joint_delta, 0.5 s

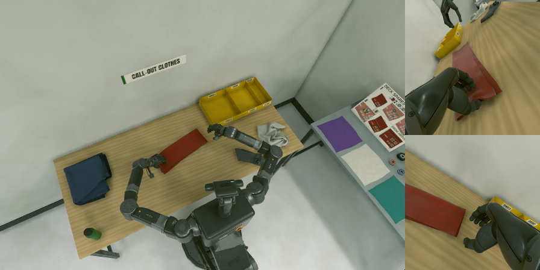R joints 64 58 -55 106 59 -62 43, 551 -240 138, 8 22 -97, 99 9 11, 44, tips 14 18 124, 21 77 125, 4 77 125, -13 77 122, -27 79 109. L joints 81 44 -92 75 126 -51 -67, 543 165 30, 3 -14 -99, -17 97 -14, 31, tips 15 -24 125, 21 -70 125, 4 -70 125, -13 -70 122, -27 -72 109. Torso joints 259. Base. Camera -142 262 1736, 40 -24 -88, -46 -89 4

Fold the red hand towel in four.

R500500500500500500500501t500500500i500500500m500500500r500500500l500500500 L499505503500501496496515t500507500i500494500m500494500r500493500l500493500 B500500500
